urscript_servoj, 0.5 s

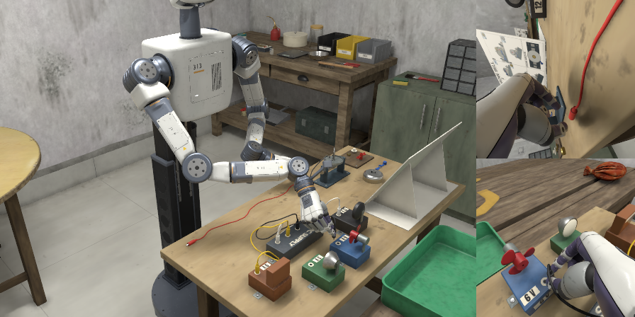R joints 38 -3 -55 64 -20 -74 129, 669 20 91, 53 31 -79, 51 -86 0, 1, tips 13 35 125, 16 57 126, 6 45 63, -10 43 56, -22 42 51. L joints -15 30 -46 115 -53 -93 37, 315 284 35, 3 79 -61, -100 -1 -5, 12, tips 15 -28 124, 15 -65 126, 7 -44 74, -10 -40 66, -22 -39 59. Torso joints 832. Base. Camera 1298 -981 937, -64 62 -46, 70 72 -2
servoj([0.6648, -0.0440, -0.9683, 1.1218, -0.3470, -1.2983, 2.2599]) # right
rq_move(253) # right
set_thumb([0.013, 0.035, 0.125]) # right
set_index([0.016, 0.057, 0.126]) # right
set_middle([0.006, 0.045, 0.063]) # right
set_ring([-0.010, 0.043, 0.056]) # right
set_little([-0.022, 0.042, 0.051]) # right
servoj([-0.2633, 0.5219, -0.7955, 2.0149, -0.9323, -1.6229, 0.6399]) # left
rq_move(224) # left
set_thumb([0.015, -0.028, 0.124]) # left
set_index([0.015, -0.065, 0.126]) # left
set_middle([0.007, -0.044, 0.074]) # left
set_ring([-0.010, -0.040, 0.066]) # left
set_little([-0.022, -0.039, 0.059]) # left
set_torso([0.832])
set_base([0.000, 0.000, 0.0000])

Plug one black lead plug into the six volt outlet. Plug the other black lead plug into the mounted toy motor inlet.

servoj([0.7455, -0.0610, -1.0534, 1.0039, -0.2452, -1.2605, 2.3192]) # right
rq_move(255) # right
set_thumb([0.016, 0.047, 0.122]) # right
set_index([0.018, 0.045, 0.122]) # right
set_little([-0.021, 0.042, 0.051]) # right
servoj([-0.2634, 0.5222, -0.7953, 2.0166, -0.9321, -1.6237, 0.6387]) # left
set_middle([0.006, -0.044, 0.074]) # left
set_ring([-0.010, -0.040, 0.065]) # left
set_little([-0.021, -0.039, 0.060]) # left
